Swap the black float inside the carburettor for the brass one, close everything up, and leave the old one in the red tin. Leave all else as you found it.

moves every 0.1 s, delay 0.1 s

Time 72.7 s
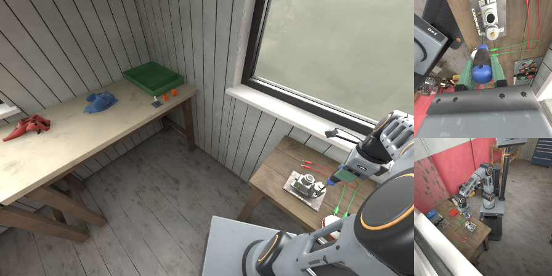C549 R604612309500600499564501577031e545536254 E512549

R499504501501439500500
R499504501501439500500
R499504500501440500500
R499504500501440500500
R499504500501440500500
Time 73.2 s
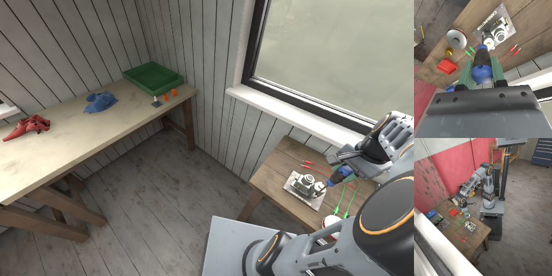C549 R604612309501600499459501591031e545536254 E512549

R500504500501440500500
R500504500500439501500
R500504500500439500500
R500504500501440500500
R500504500501440501500
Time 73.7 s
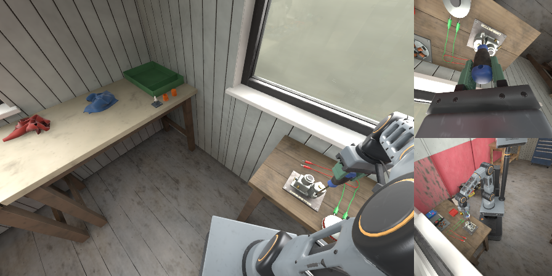C549 R604612308501600500400501502031e544536253 E512549

R500504500500439501500
R500504500500439501500
R500504500500440501500
R501504500500440501500
R501503500500444501500
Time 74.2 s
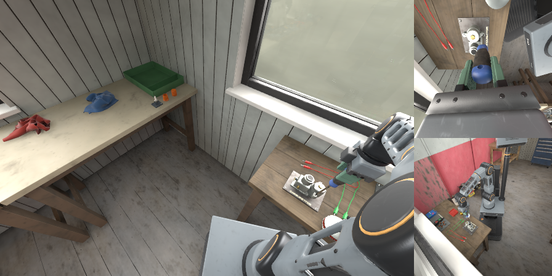C549 R604612308500600500455500411031e544536253 E512549

R500499500500464501500
R499494500500490500500
R499494500500522500500
R499497500500547501500
R500500501500557501500
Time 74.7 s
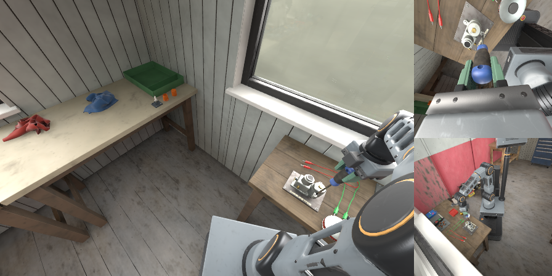C549 R604610308499600500491500400031e544536253 E512549

R499500500500559500500
R499499500500559499500
R499499501500559500500
R499500502500559500500
R500500501500559500500
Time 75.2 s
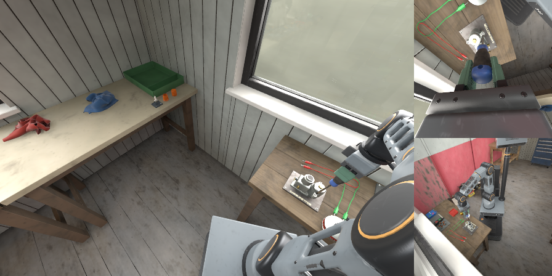C549 R604610308500600501407500463031e544536252 E512549

R500500501500559500500
R500500501500559500500
R500500501500559500500
R500499501501559500500
R501499501501559500500
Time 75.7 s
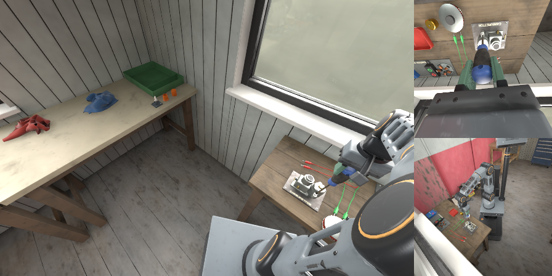C549 R604610309501600500427501568031e544536253 E512549

R501500501500559500500
R501500501500559500500
R501500500500559500500
R501500499500559500500
R502500500500559500500
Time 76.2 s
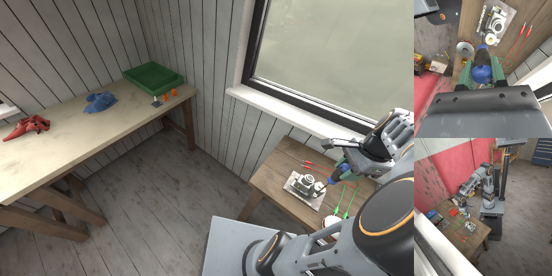C549 R604610309501600499529501596031e544536253 E512549

R501500500500560500500
R501500499501559500500
R501500499501559500500
R500500499500555500500
R500505499500535500500
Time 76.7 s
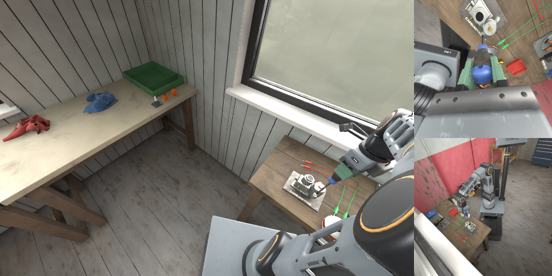C549 R605610309500600499599500516031e545536254 E512549

R500509499500512500500
R500507500
hold
hold
hold
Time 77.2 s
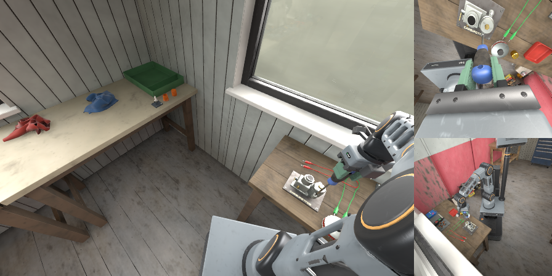C549 R605612309499600499599500484031e546536254 E512549

R500504500500475500500
R500504501500450500500
R500504501500441500500
R499504501500440500500
R499504501500439499500
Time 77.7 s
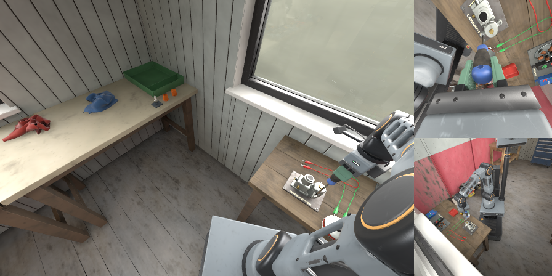C549 R605612309500600499586501551031e546536254 E512549

R499504501500439499500
R500504501500440500500
R500504501500440500500
R499504500501440499500
R499504500501439499500
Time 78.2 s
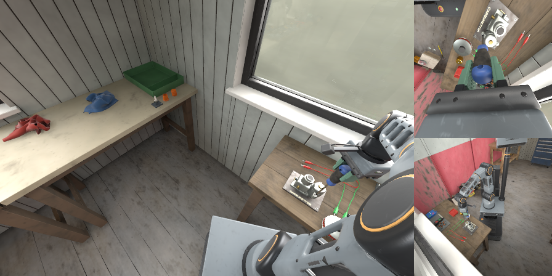C549 R604612309500600499491501600031e545536254 E512549

R500504500501439500500
R500504500500439500500
R500504500501440500500
R500504500501440500500
R500504500501440500500
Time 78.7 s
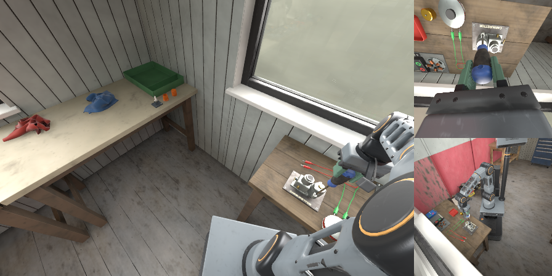C549 R604612308501600500406501535031e544536253 E512549

R500504500501440500500
R500504500501440500500
R500504500500440500500
R501504501500440501500
R501504500500439501500
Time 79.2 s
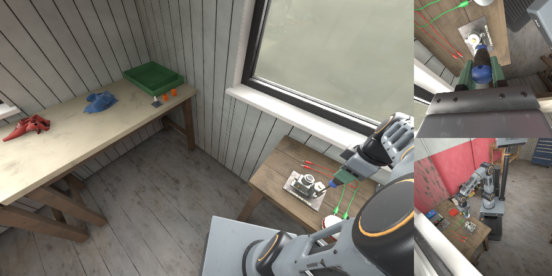C549 R604611308500600500428501431031e544536253 E512549

R501504500501440501500
R500503500501444500500
R500499501500465500500
R500494501500491501500
R499494500500522501500
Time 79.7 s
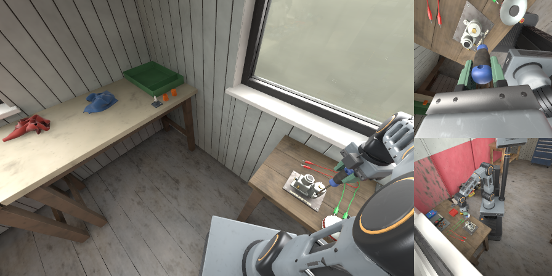C549 R604611308499600500505500400031e544536253 E512549

R499497500500546500500
R499499500500557500500
R499500500500559500500
R499500500500559500500
R499500501500559500500
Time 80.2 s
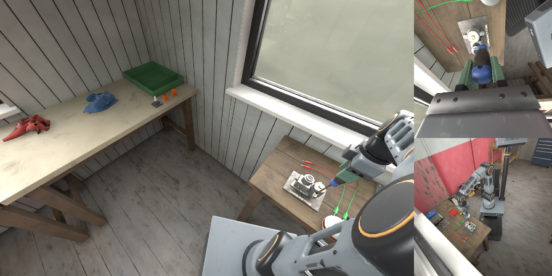C549 R604610308499600501424500435031e544536253 E512549

R500499502500559500500
R500499501500559500500
R500500501500559500500
R500500501500559500500
R500500502500559500500
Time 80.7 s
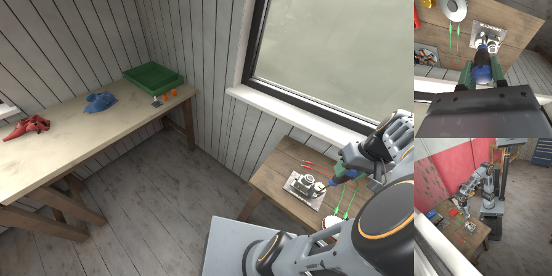C549 R604610309501600501408501540031e544536253 E512549

R500500501500559500500
R501500501500559500500
R501500501501559500500
R501500500500559500500
R501500500500559500500
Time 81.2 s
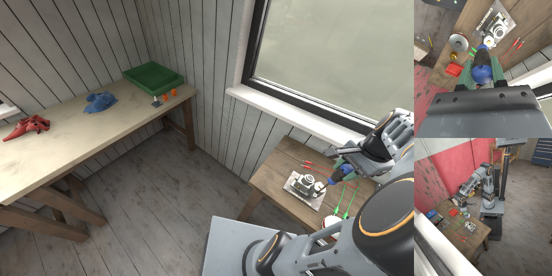C549 R604610309501600500496500600031e544536253 E512549

R501500500500559500500
R501500500500559500500
R501499499500559500500
R501499499500559500500
R501500499500559500500
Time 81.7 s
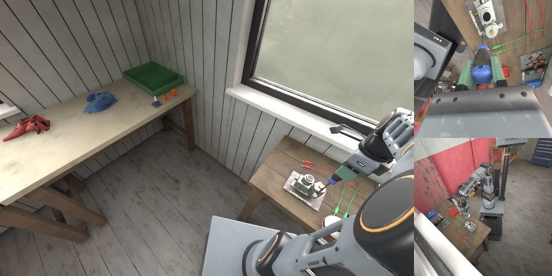C549 R605610309500600499588501547031e545536254 E512549

R500501499500556500500
R500505499500534500500
R500509500
R500507500500502500500
hold
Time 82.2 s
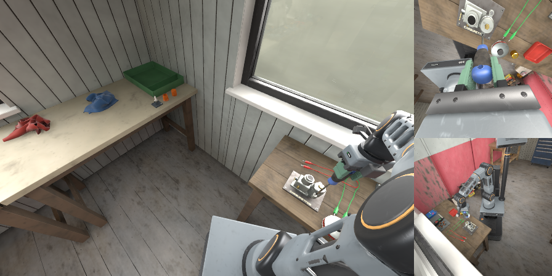C549 R605611309499600499599501485031e546536254 E512549

hold
R500505501500474500500
R500504501500449500500
R500503501500441500500
R499503501500440500500
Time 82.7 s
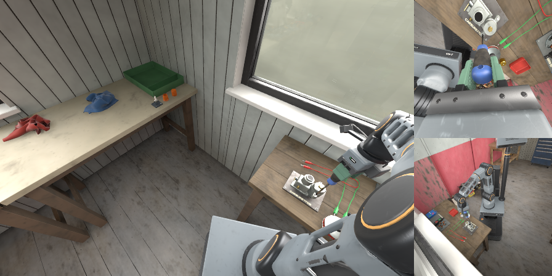C549 R605611309499600499595501531031e546536254 E512549

R499503501500440499500
R499503501500440499500
R499503501501440500500
R500503500501440500500
R499503500501440500500
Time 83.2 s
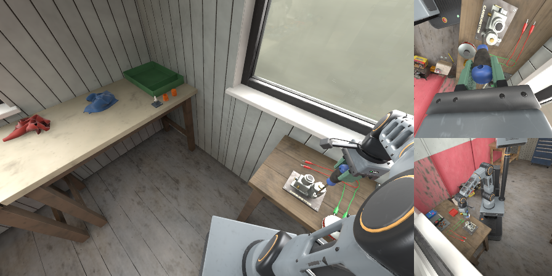C549 R604611309501600499513501599031e545536254 E512549

R499503500501440500500
R499503501500439500500
R499503500500439500500
R500503500501440500500
R500503499501440500500
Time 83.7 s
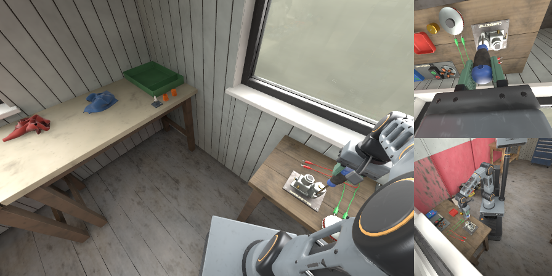C549 R604611309501600500416501555031e544536253 E512549

R500503500501440500500
R500503500500439500500
R500503500500439500500
R501503500501440501500
R501503500501440501500
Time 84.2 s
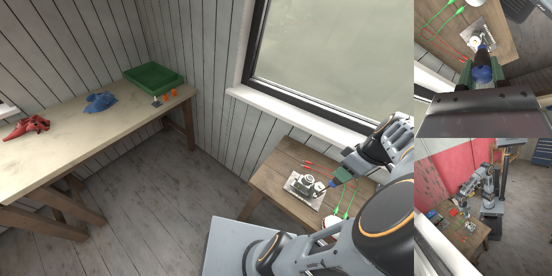C549 R604611308500600500414501449031e544536253 E512549

R501503500500440500500
R500503501500440500500
R501502501500444500500
R501498500500464501500
R500494500501491501500
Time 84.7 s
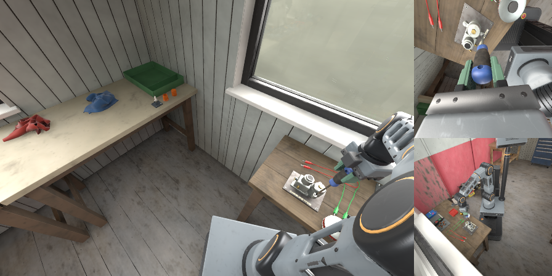C549 R605611308499600500502500400031e545536253 E512549

R499493500501522500500
R499497500500546500500
R499500500499557500500
R499500500500559500500
R499499501500559500500
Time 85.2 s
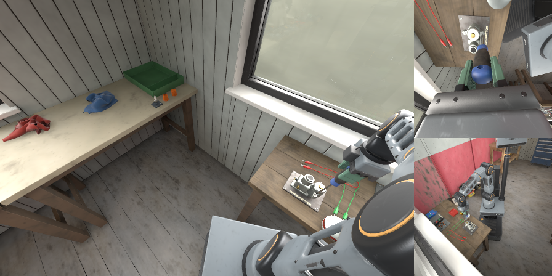C549 R604610308500600501440500420031e544536253 E512549

R499499501500559500500
R499500501500559500500
R499500501500558500500
R500500501500559500500
R501500502500559500500
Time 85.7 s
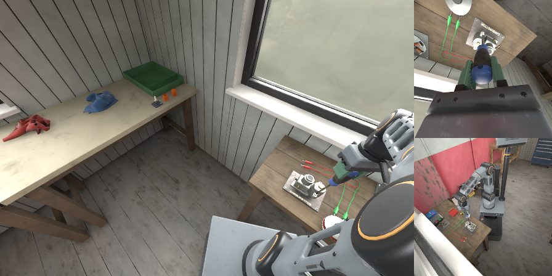C549 R604609308501600500402501518031e543536252 E512549

R501500501501559500500
R500500501501560500500
R500500501500559500500
R501499501500559500500
R501500500500559500500
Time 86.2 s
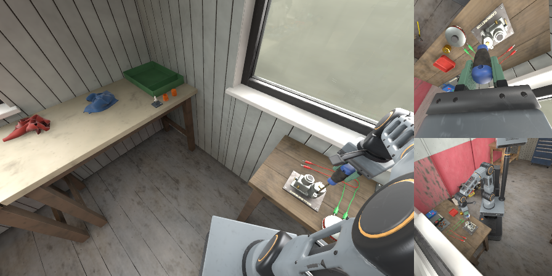C549 R604610309501600500474501596031e544536253 E512549

R501500500500559500500
R501500500500559500500
R501500500501559500500
R501500499501559500500
R501499499500559500500
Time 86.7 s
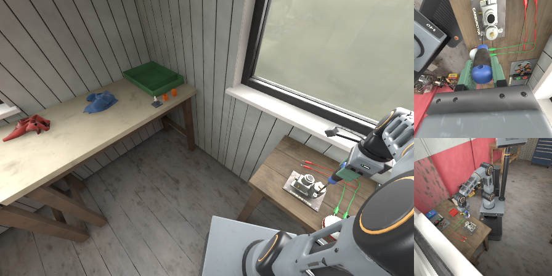C549 R604610309500600499576500565031e545536254 E512549

R501499499500559500500
R501501499500555500500
R500505499500534500500
R500509500500512500500
R500507500
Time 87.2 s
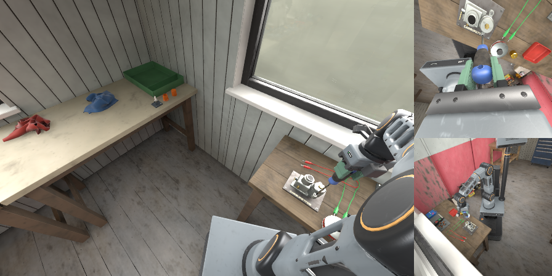C549 R605611309499600499599500485031e545536254 E512549

hold
hold
R500504501500475500500
R500504501500450500500
R500504501500441500500
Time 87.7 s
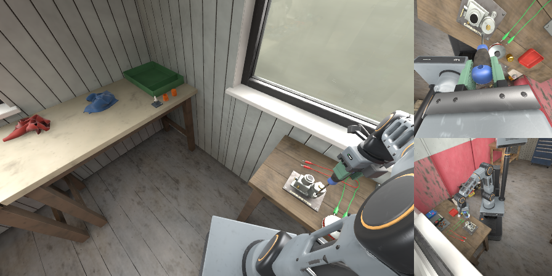C549 R605611309500600499600501509031e546536254 E512549

R500504501500440500500
R499504501500440500500
R499504501500440499500
R499504500500440499500
R500504500500440500500
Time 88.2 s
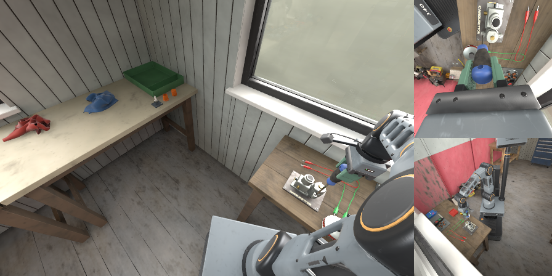C549 R604611309501600499536501593031e545536254 E512549

R500504500500440500500
R499504500501440500500
R499504500501439499500
R500504500501440500500
R500504500500440500500
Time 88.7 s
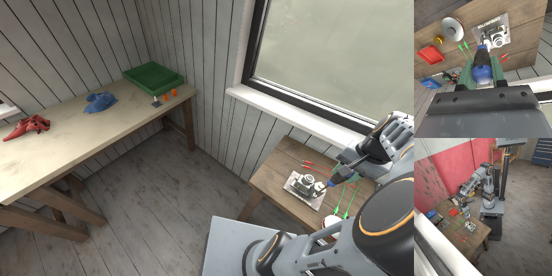C549 R604611309501600500431501573031e544536253 E512549

R500504500500440500500
R500504499501440500500
R500504499501439500500
R500504500500440500500
R501504500500444500500
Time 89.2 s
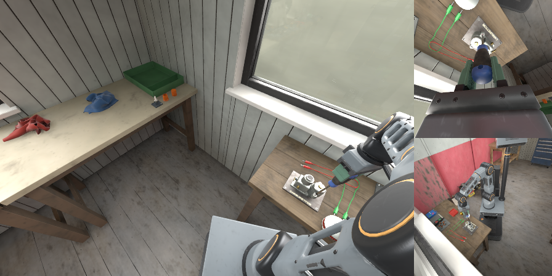C549 R604611308500600501405501470031e544536253 E512549

R501504500500465500500
R500504500501487500500
hold
hold
R500497501
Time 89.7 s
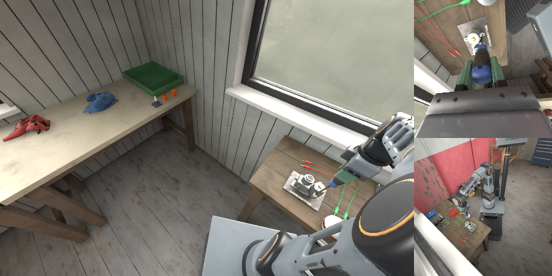C549 R604611308500600501425501433031e544536253 E512549

R500490501500503500500
R499486501500524500500
R499487501501547500500
R501488502501556500500
R503489504500558500500
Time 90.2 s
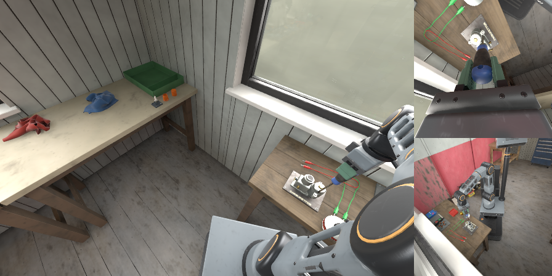C549 R604606308500600501403501475031e543536252 E512549

R505493507500559501500
R507497509500558501500
R508499510500558500500
R509500510500559500500
R509500510500559500500
